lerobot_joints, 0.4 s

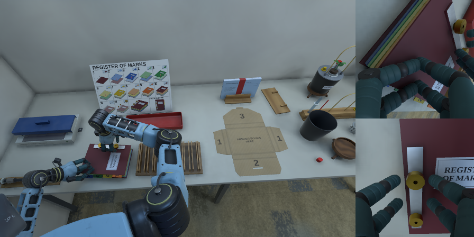R joints 56 26 -64 78 60 -87 -105, 537 -125 68, 4 7 -100, -86 52 0, 35, tips 19 -26 131, 19 26 131, -19 25 131, -19 -25 131. L joints 15 13 -27 96 -132 72 -45, 481 7 53, 21 -65 -73, 22 -70 68, 0, tips 19 7 128, 19 0 122, -19 -2 122, -19 5 129. Torso joints 738. Base. Camera -27 -234 909, 53 -24 -81, -46 -89 -3
{"right_j1.pos": 56.0, "right_j2.pos": 26.3, "right_j3.pos": -63.8, "right_j4.pos": 77.9, "right_j5.pos": 59.7, "right_j6.pos": -87.3, "right_j7.pos": -104.9, "right_grip.pos": 32, "right_thumb_x.pos": 18.8, "right_thumb_y.pos": -25.8, "right_thumb_z.pos": 130.6, "right_index_x.pos": 18.6, "right_index_y.pos": 25.8, "right_index_z.pos": 130.8, "right_middle_x.pos": -18.6, "right_middle_y.pos": 25.1, "right_middle_z.pos": 131.1, "right_ring_x.pos": -18.6, "right_ring_y.pos": -25.1, "right_ring_z.pos": 130.7, "left_j1.pos": 14.9, "left_j2.pos": 13.0, "left_j3.pos": -26.9, "left_j4.pos": 96.1, "left_j5.pos": -131.9, "left_j6.pos": 71.8, "left_j7.pos": -45.4, "left_grip.pos": 0, "left_thumb_x.pos": 18.6, "left_thumb_y.pos": 7.1, "left_thumb_z.pos": 128.5, "left_index_x.pos": 18.6, "left_index_y.pos": -0.2, "left_index_z.pos": 121.8, "left_middle_x.pos": -18.6, "left_middle_y.pos": -2.0, "left_middle_z.pos": 122.3, "left_ring_x.pos": -18.6, "left_ring_y.pos": 5.2, "left_ring_z.pos": 129.1, "t1.pos": 737.6, "forward.pos": 0.0, "left.pos": 0.0, "turn_left.pos": 0.0}

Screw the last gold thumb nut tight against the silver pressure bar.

{"right_j1.pos": 57.9, "right_j2.pos": 26.9, "right_j3.pos": -66.5, "right_j4.pos": 77.6, "right_j5.pos": 64.0, "right_j6.pos": -87.3, "right_j7.pos": -134.4, "right_grip.pos": 32, "right_thumb_x.pos": 18.5, "right_thumb_y.pos": -26.2, "right_thumb_z.pos": 130.6, "right_index_x.pos": 18.6, "right_index_y.pos": 25.8, "right_index_z.pos": 130.7, "right_middle_x.pos": -18.6, "right_middle_y.pos": 25.0, "right_middle_z.pos": 130.4, "right_ring_x.pos": -18.6, "right_ring_y.pos": -24.8, "right_ring_z.pos": 130.2, "left_j1.pos": 14.5, "left_j2.pos": 12.8, "left_j3.pos": -26.8, "left_j4.pos": 95.3, "left_j5.pos": -131.3, "left_j6.pos": 70.9, "left_j7.pos": -46.1, "left_grip.pos": 0, "left_thumb_x.pos": 18.6, "left_thumb_y.pos": 3.4, "left_thumb_z.pos": 126.7, "left_index_x.pos": 18.6, "left_index_y.pos": 0.2, "left_index_z.pos": 121.5, "left_middle_x.pos": -18.6, "left_middle_y.pos": 1.2, "left_middle_z.pos": 120.5, "left_ring_x.pos": -18.6, "left_ring_y.pos": -5.2, "left_ring_z.pos": 122.9, "t1.pos": 737.2, "forward.pos": -0.1, "left.pos": -0.1, "turn_left.pos": 0.0}
